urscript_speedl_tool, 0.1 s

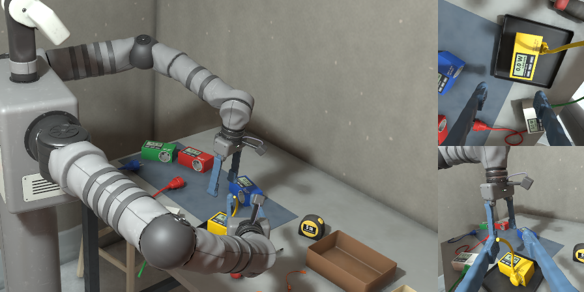R 117 886 1421, -7 6 100, 100 0 7, 43. L 72 941 1596, -8 99 7, -59 0 -81, 82. Camera 1089, 3 46 89, 100 -6 0

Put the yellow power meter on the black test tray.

speedl(in_tool([0.005, -0.005, -0.100, 0.00, 0.00, 0.00]), a=5) # right
rq_move(166) # right
speedl(in_tool([0.000, 0.000, 0.000, 0.00, 0.00, 0.00]), a=5) # left
rq_move(87) # left
